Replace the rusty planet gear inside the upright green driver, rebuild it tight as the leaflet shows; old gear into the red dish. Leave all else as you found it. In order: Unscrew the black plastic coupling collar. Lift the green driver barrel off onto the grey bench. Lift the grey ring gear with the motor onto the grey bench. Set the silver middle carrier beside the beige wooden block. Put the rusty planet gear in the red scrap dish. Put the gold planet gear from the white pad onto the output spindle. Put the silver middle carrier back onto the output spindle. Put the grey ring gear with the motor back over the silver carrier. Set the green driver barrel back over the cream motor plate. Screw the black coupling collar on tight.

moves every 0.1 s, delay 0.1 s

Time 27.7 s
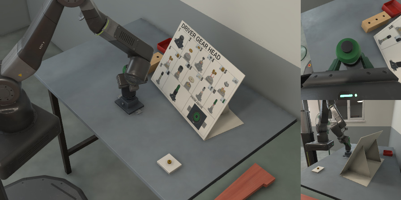C542 R475781590474578557591500541058e437656559

R496499501501463500500
R496499501501462500500
R496499500501462500500
R496499500501463500500
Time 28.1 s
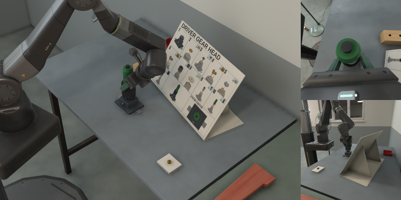C542 R474781589448578535556500583058e443663567

R496499500501463500500
R496499499500463500500
R496499499500463500500
R497499499500462500500
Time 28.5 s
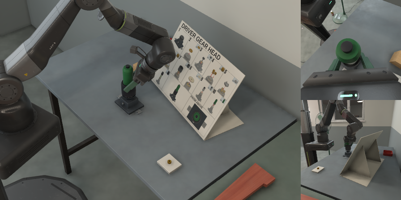C542 R474781588438578507511500599058e445668574

R497499498500462500500
R497499498500463500500
R498499498500463500500
R498499498500463500500
